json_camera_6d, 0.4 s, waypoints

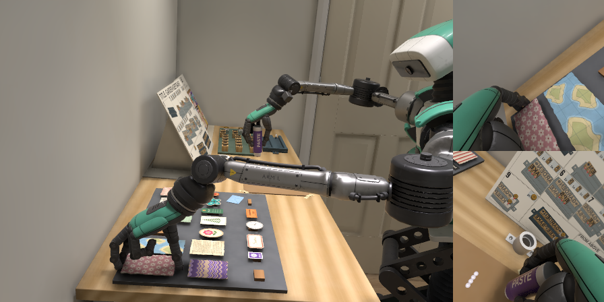R 105 -29 1339, 1 96 28, -100 1 1, 23, tips 15 26 124, 23 65 125, 6 63 124, -10 43 56, -22 42 51. L -142 208 731, -6 96 26, 100 6 1, 96, tips 15 7 125, 23 -103 125, 6 -104 125, -9 -40 64, -21 -40 58. Base. Camera 440, 6 -96 -28
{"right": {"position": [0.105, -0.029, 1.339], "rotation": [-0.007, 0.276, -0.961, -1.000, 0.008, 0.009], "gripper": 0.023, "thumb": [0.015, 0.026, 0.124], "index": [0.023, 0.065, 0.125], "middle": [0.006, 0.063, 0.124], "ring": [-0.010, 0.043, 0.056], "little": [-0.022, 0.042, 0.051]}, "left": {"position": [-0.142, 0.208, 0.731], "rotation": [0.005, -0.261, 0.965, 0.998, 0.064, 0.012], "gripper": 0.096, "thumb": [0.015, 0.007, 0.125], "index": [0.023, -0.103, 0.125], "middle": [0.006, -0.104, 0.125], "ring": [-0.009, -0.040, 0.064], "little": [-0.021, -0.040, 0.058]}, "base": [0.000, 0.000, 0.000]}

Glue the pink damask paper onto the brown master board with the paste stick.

{"right": {"position": [0.105, -0.029, 1.339], "rotation": [-0.007, 0.276, -0.961, -1.000, 0.007, 0.009], "gripper": 0.009, "thumb": [0.016, 0.044, 0.119], "index": [0.022, 0.055, 0.122], "middle": [0.006, 0.057, 0.122], "ring": [-0.010, 0.042, 0.056], "little": [-0.022, 0.042, 0.051]}, "left": {"position": [-0.140, 0.183, 0.723], "rotation": [0.005, -0.261, 0.965, 0.998, 0.063, 0.012], "gripper": 0.094, "thumb": [0.015, 0.005, 0.125], "index": [0.023, -0.103, 0.125], "middle": [0.006, -0.103, 0.125], "ring": [-0.010, -0.040, 0.064], "little": [-0.021, -0.040, 0.058]}, "base": [0.000, 0.000, 0.000]}
